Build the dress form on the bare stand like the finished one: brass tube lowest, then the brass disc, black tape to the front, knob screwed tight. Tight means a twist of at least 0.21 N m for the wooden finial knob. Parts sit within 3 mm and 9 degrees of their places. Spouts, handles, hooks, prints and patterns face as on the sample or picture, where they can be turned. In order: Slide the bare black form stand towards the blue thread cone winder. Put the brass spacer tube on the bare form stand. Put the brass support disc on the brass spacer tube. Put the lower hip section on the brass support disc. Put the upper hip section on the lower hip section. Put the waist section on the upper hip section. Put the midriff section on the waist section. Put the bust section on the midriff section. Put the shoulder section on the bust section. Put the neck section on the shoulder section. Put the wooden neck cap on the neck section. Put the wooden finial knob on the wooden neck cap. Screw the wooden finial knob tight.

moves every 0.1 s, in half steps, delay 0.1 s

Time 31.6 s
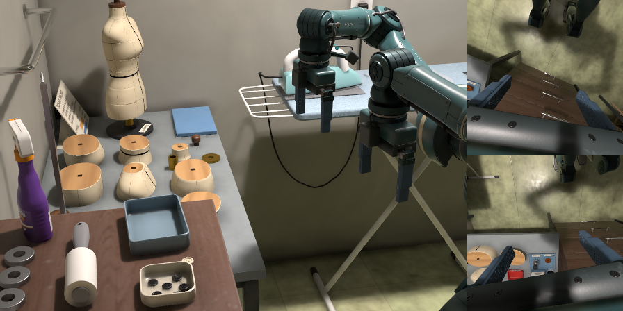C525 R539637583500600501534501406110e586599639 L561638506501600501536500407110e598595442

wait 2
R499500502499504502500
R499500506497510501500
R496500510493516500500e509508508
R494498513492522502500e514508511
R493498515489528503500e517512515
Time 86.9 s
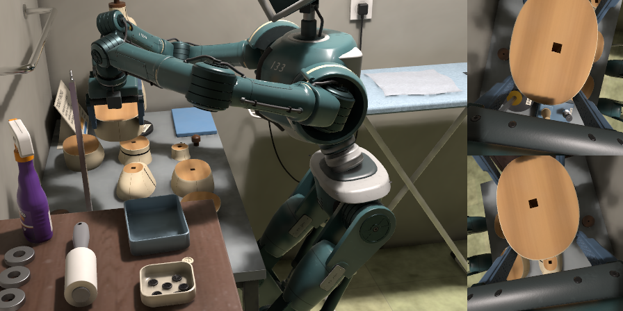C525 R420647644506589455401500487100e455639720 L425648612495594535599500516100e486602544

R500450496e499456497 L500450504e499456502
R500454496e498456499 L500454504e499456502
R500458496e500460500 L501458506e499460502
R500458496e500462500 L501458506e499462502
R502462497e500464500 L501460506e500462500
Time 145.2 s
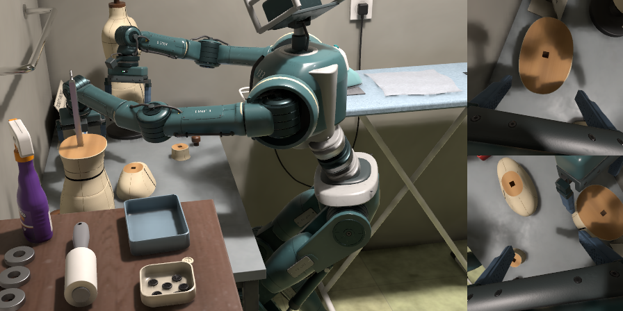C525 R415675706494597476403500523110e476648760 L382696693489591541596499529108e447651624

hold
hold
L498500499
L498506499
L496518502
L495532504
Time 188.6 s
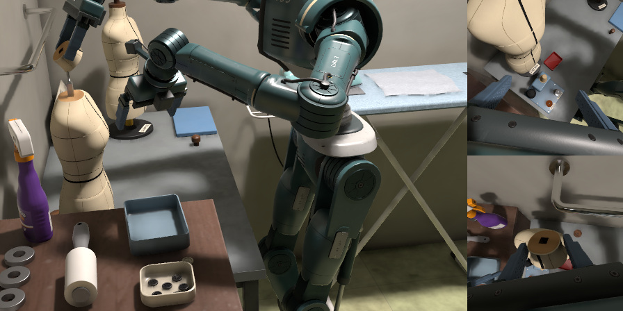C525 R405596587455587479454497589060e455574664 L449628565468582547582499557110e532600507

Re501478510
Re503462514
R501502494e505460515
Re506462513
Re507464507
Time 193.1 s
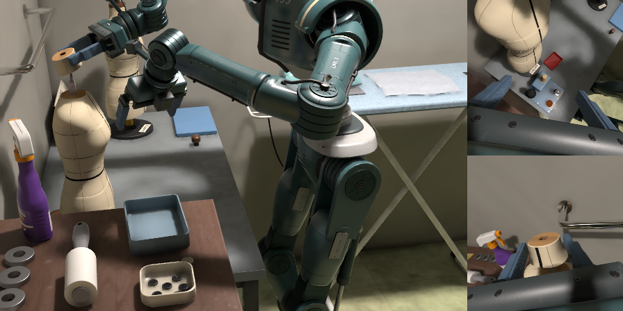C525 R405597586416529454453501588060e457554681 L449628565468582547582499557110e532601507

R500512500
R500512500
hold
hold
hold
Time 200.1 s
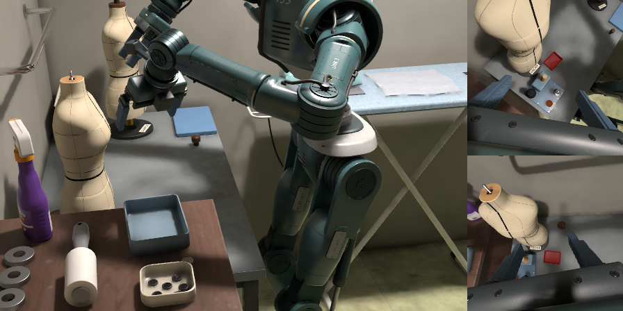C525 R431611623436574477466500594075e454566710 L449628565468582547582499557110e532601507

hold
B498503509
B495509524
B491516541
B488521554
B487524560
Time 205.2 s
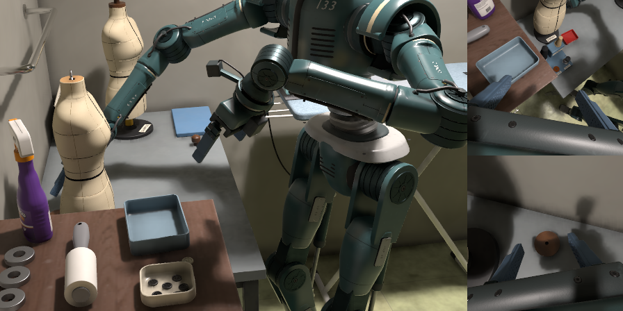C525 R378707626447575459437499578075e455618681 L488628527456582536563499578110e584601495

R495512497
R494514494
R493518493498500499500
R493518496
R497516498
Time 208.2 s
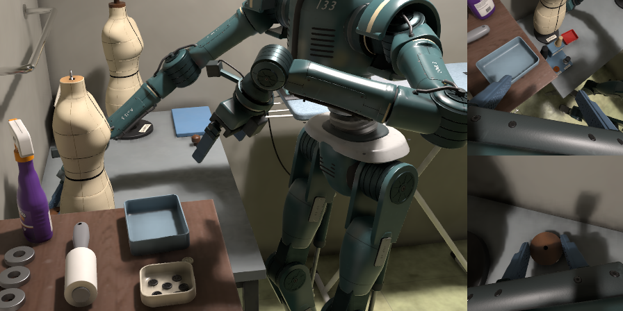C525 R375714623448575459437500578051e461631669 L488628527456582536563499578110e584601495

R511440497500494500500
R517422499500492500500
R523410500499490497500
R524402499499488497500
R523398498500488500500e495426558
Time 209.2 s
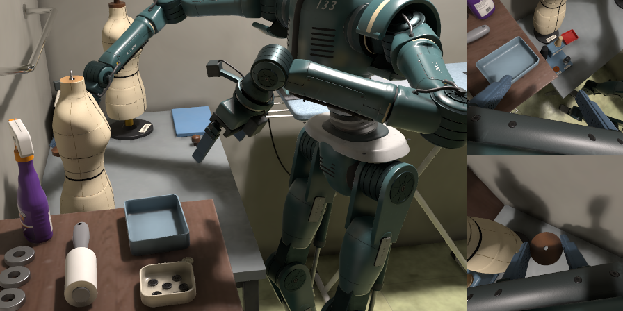C525 R385666622456575450424499566051e455595700 L488628527456582536563499578110e584601495

R520396494500486500500
R521398492500488500500
R521398492500490500500e510466518
R522398490500490500500e507466511
R522400488501490498500e506468506
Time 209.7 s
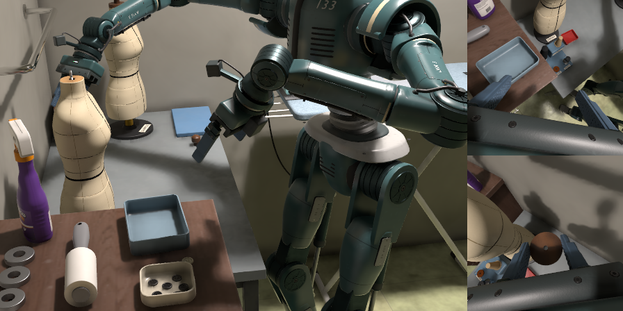C525 R391637621462575446418499557051e458586708 L488628527456582536563499578110e584601495

R519402484501490498500
R521402478498492499500
R521402470498494499500
R518408459
R516418447
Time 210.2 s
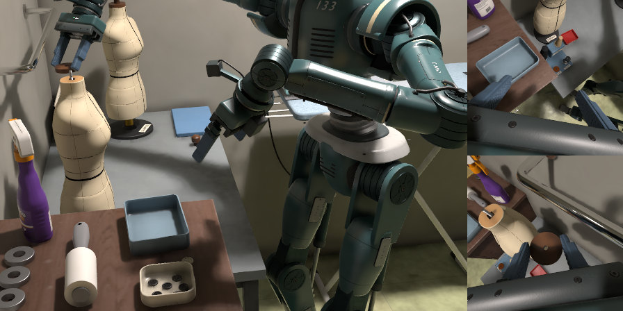C525 R397610614467575443414500551051e459577708 L488628527456582536563499578110e584601495

R518436429500502500500
R522456415499504502500e484460438
R527482411
R530500417
R523510439500500500500
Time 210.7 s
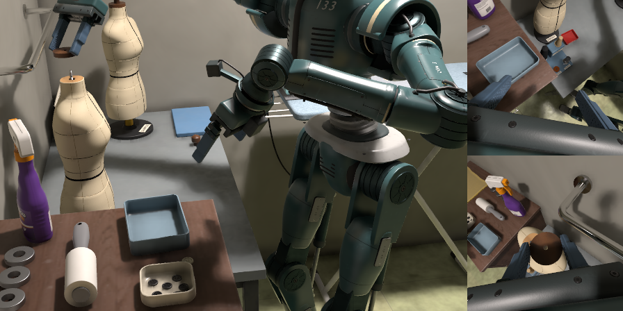C525 R403597593465575443415500552051e454568693 L488628527456582536563499578110e584601495

R514510462
R506506483
hold
hold
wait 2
R502508501
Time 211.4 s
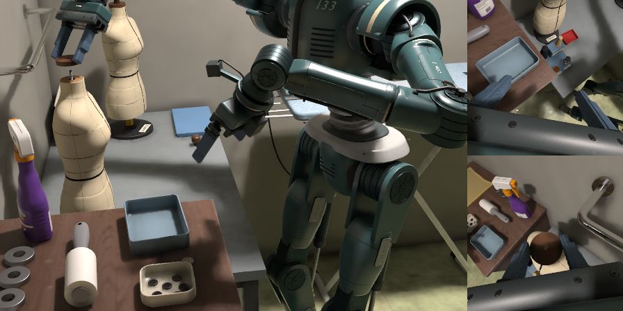C525 R406599586465575443415500552051e453567686 L488628527456582536563499578110e584601495

R503514502
R502520501
R500524500
R500524500
R500524500
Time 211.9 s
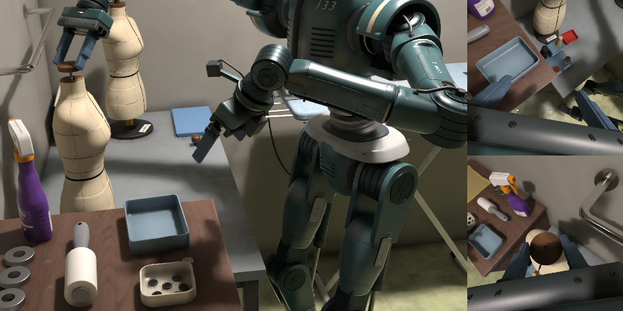C525 R406603586465575443415500552051e453569687 L488628527456582536563499578110e584601495

R500522500
R500518500500500500518
hold
R500502500
hold
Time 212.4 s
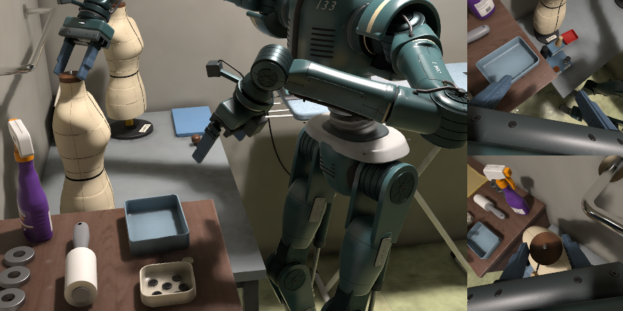C525 R406608586465575443415500552061e452571687 L488628527456582536563499578110e584601495

hold
hold
R506490509
R510478518
R511474523
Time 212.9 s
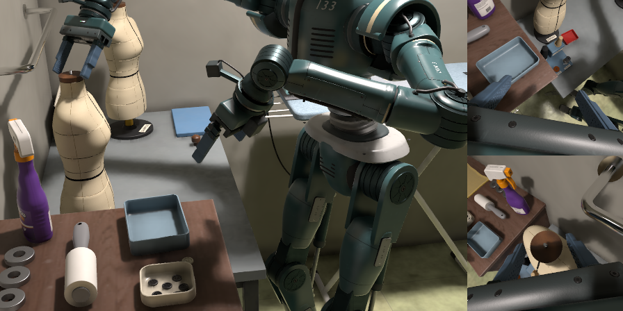C525 R407607587465575443415500552069e452570688 L488628527456582536563499578110e584601495

R513480525500498500500
R512502533497490501500
R511526547496480502500
R512550561494472501500
R512562568494468501500
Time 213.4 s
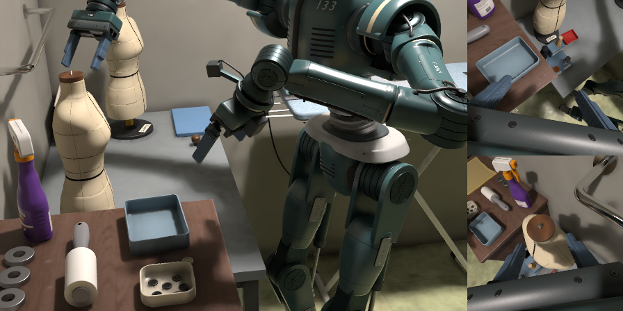C525 R410608597471573438410500543069e455573698 L488628527456582536563499578110e584601495

R513568571493466503500
R514570569492464502500
R514572572494464501500
R513570574496468502500
R518572574497474501500
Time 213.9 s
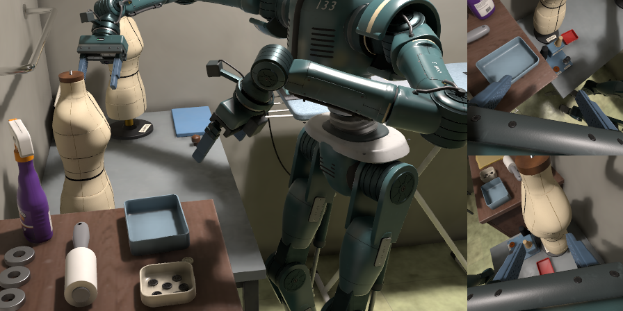C525 R414627617492569428401500511069e463586716 L488628527456582536563499578110e584601495

R520572574502480501500
R521572576507486500500
R523572577512492500500
R526572577514500499500
R528572576519508500480
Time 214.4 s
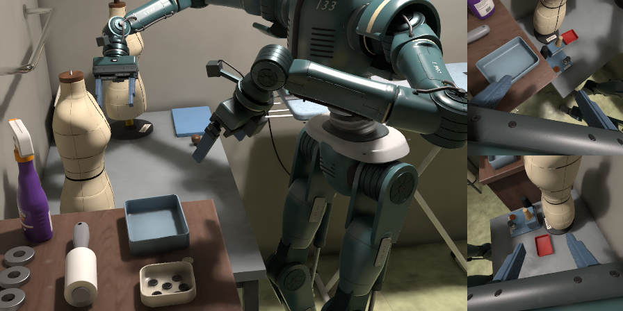C525 R421647639502573431400500498069e472591726 L488628527456582536563499578110e584601495

R529566574523516500500
R530562573526520500500
R532558574527522498500
R536556576528522496500
R538554580526516495500
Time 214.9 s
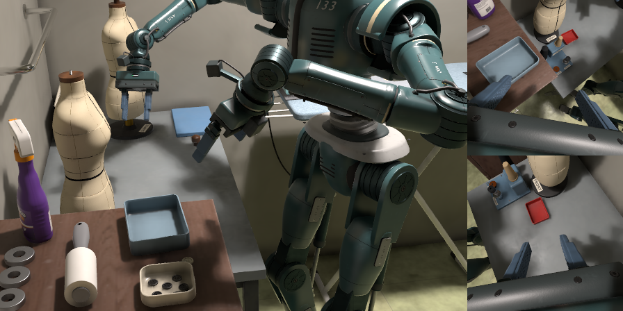C525 R429665660493586450401500515049e483590735 L488628527456582536563499578110e584601495

R539552585524508496500
R540550591524502496500e539496521 Le500498500
R540548591521498496500
R540546591519494495500
R542546592519492495500
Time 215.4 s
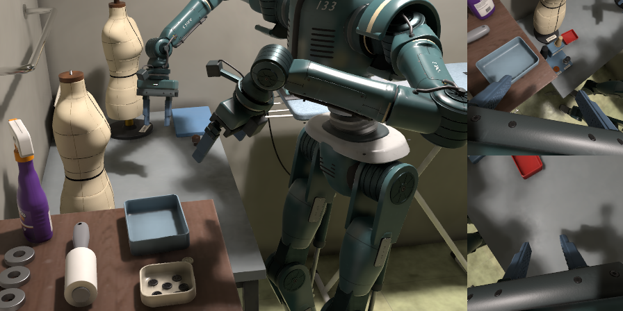C525 R441679684494595471402500519049e493588741 L488628527456582536563499578110e584601495

R540542591518488497500
R539540592517486499500
R538540594517484499500e524494510
R539540592515484498500e525496509
R538538591514482499500
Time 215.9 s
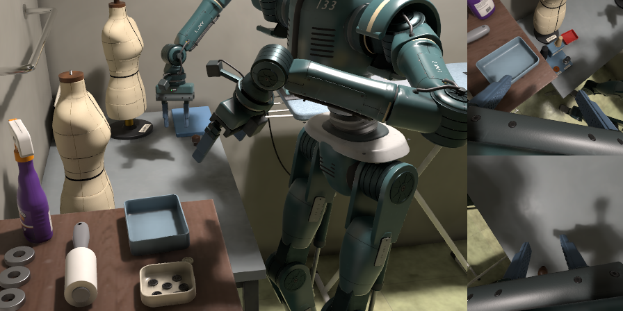C525 R452690710499599486400500506049e501585744 L488628527456582536563499578110e584600495

R540538595514480499500
R536534590513480501500
R532530581513480501500
R523522561511484502500
R515516540507490500500
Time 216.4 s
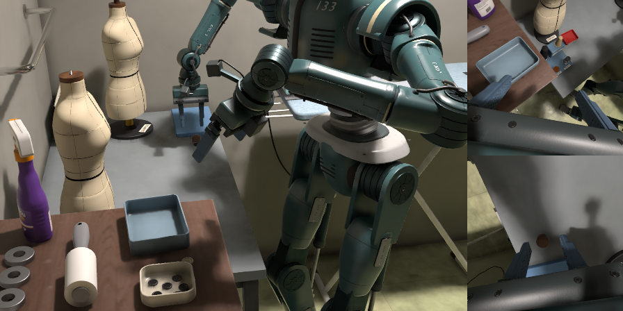C525 R463700734500600499401500487049e504583745 L488628527456582536563499578110e584601495

R507508519
hold
hold
R500512500
R500526500499500502500
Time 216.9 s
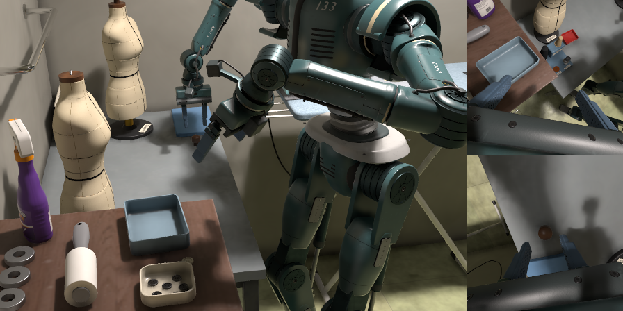C525 R464701737501600501401501485049e504583745 L488628527456582536563499578110e584601495

R500540500
R500548500e447520479
R498544499e448518477
R500534500e464520482
R500526500e474516489
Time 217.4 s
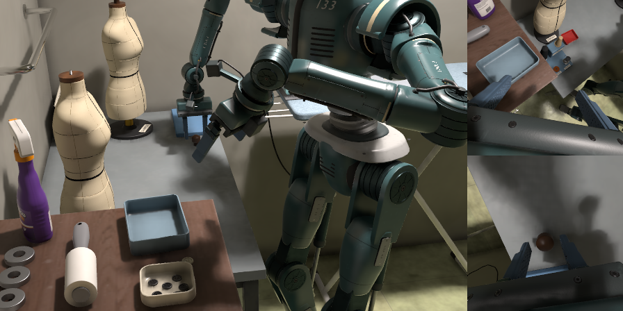C525 R464713737500600501401500484049e493587741 L488628527456582536563499578110e584600495

R500520500
R500512500
hold
hold
R500500500500500500460
R500500500500500500460
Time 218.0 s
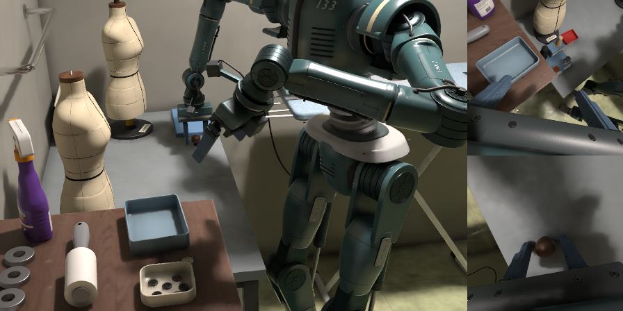C525 R464716737500600501401500484049e489590738 L488628527456582536563499578110e584600495

R500500500500500500460
hold
hold
R500500500500500500460
R500500500500500500462
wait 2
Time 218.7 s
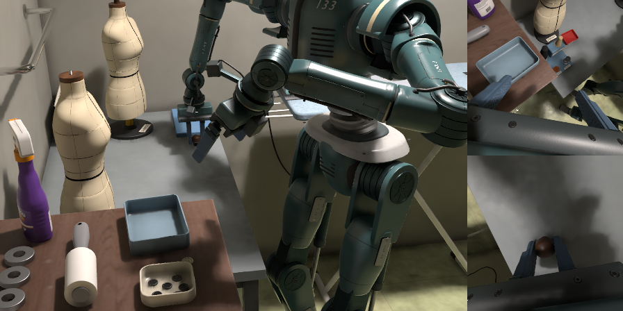C525 R464716737500600501401500484028e489590738 L488628527456582536563499578110e584600495

hold
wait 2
R500486500
R498474499
R495470492500498500500
R491472485500494500500
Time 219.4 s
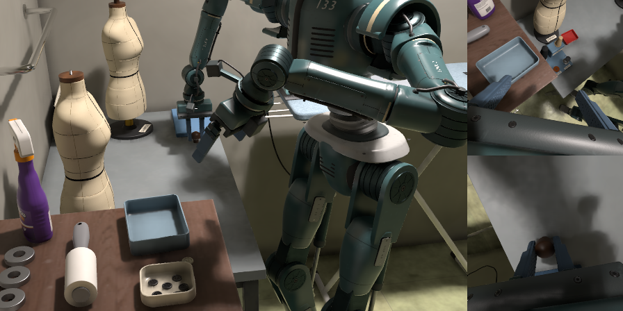C525 R464713737500600501401500484028e491588740 L488628527456582536563499578110e584600495

R475466464500488500500
R462458444500482500500
R453452431500476500500
R450450425500474500500
R450450425500474500500
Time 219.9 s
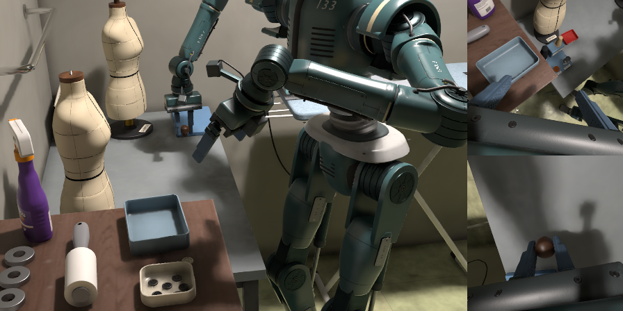C525 R454701724499600501405500468028e494585741 L488628527456582536563499578110e584600495

R448450424500474500500
R448450424500474500500
R448452424500474500500
R448450424500474500500
R450448425498472499500
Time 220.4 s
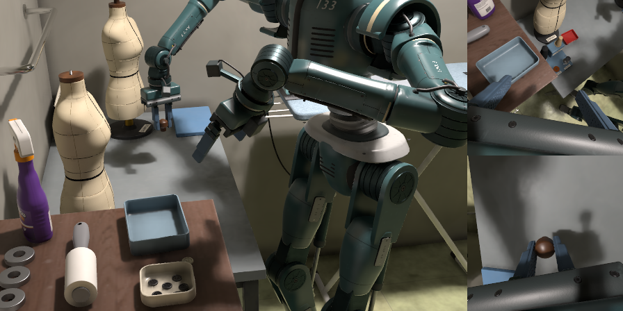C525 R440687702499600501416500446028e489588739 L488628527456582536563499578110e584600495

R451446427498472499500
R451444427500474500500
R451442427500474500500
R452440428500472500500
R454438430500472500500
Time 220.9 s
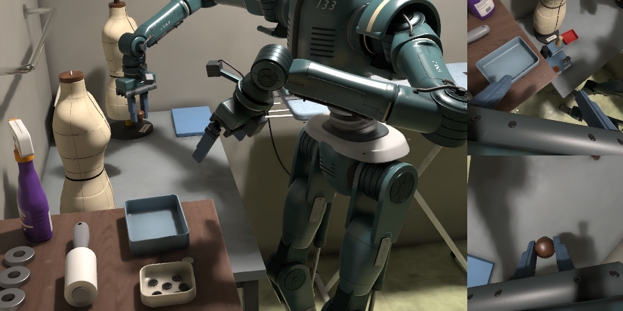C525 R426672682500600501433500426028e478592732 L488628527456582536563499578110e584600495

R453436431500474500500
R454434434500472500500
R458432434500472500500
R462430432500472500500e455488444
R466430432500470500500e459480444
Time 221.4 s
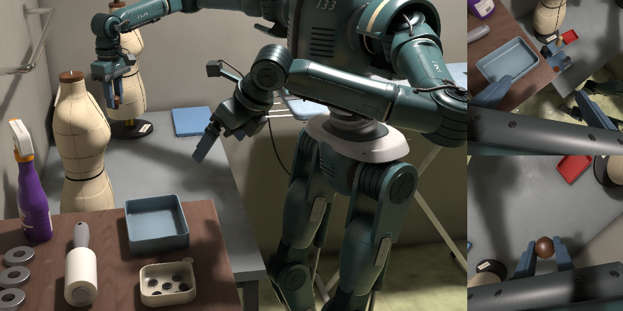C525 R413653663500600501455501411028e466593719 L488628527456582536563499578110e584600495

R471430428499470502500
R479432424499468502500
R483434421500468500500
R486436419500468500500
R492436418500466500500
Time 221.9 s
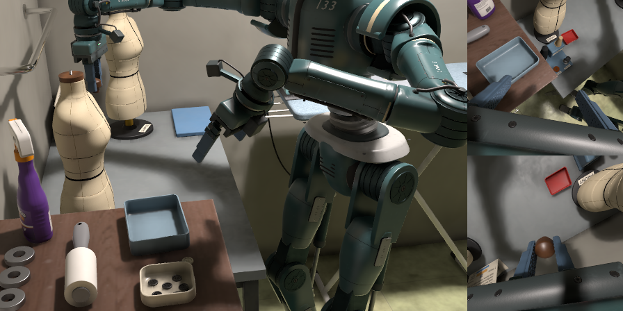C525 R407634642500600500484500401028e455588701 L488628527456582536563499578110e584600495

R495438417500466500500
R496440415500466500500
R499440415500466500500
R500440413499466502500
R502442412499466502500
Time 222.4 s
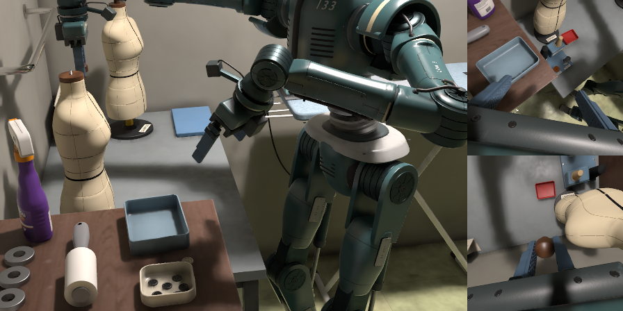C525 R405616618501600501517500401028e449580679 L488628527456582536563499578110e584600495

R504442413500466500500
R504444413500466500500
R504448418501468503500
R504454425501470503500
R504464444500476500500
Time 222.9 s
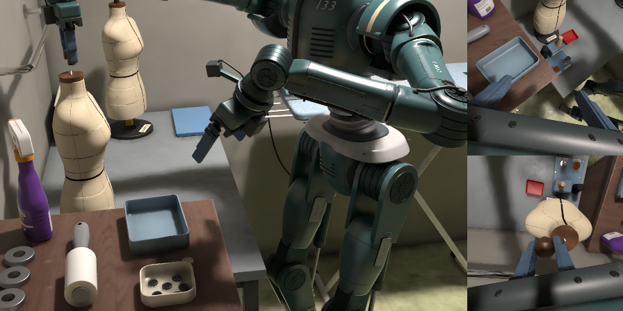C525 R406601595500600501547501412028e453570650 L488628527456582536563499578110e584600495

R502476462500484500500
R500488481
hold
hold
hold
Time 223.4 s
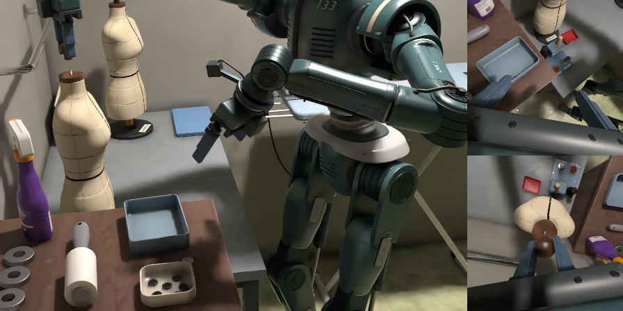C525 R407596587500600501556501417028e464565630 L488628527456582536563499578110e584600495

hold
hold
R501506498
R501514498497500501500
R503520499
R502522501
